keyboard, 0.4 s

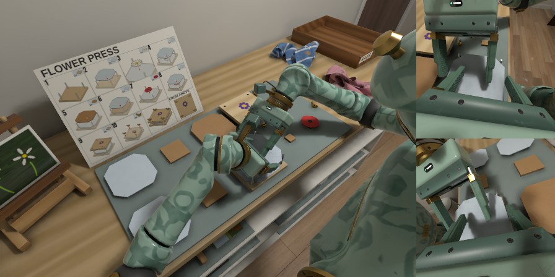R 101 519 470, -57 64 -51, -58 13 81, 89. L 124 520 432, 57 64 52, 58 14 -80, 90. Base. Camera 595, -2 73 69, 100 3 0

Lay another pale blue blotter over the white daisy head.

R> f25 x1 L> f25 x1
